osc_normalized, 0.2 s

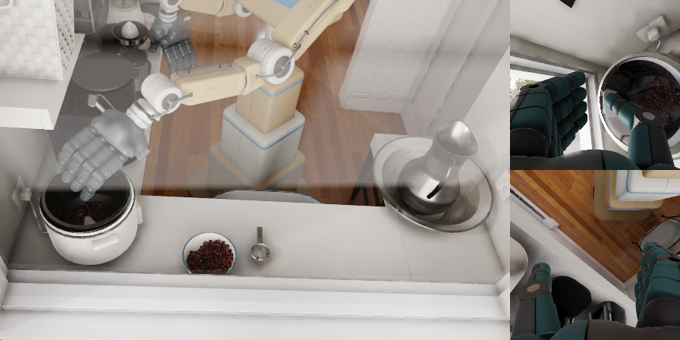R 305 -242 42, 0 0 -100, 0 100 0, 156, tips 0 -96 181, 43 93 184, 14 93 184, -14 93 184, -43 93 184. L 896 212 267, 84 -5 -55, -52 -40 -76, 31, tips 0 30 180, 43 -26 184, 14 -26 184, -14 -26 184, -43 -26 184. Camera 1168 918 1166, -51 -40 -76, -72 69 12

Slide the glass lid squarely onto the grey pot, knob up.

[0.000, 0.000, 0.000, 0.000, 0.000, 0.000, -1.00, 0.000, 0.000, 0.000, 0.000, 0.000, 0.000, 0.000, 0.000, 0.000, 0.000, 0.000, 0.000, 0.000, 0.000, 0.000, 0.003, 0.002, 0.000, 0.000, 0.000, 0.000, 0.55, 0.000, 0.000, 0.000, 0.000, 0.000, 0.000, 0.000, 0.000, 0.000, 0.000, 0.000, 0.000, 0.000, 0.000, 0.000]
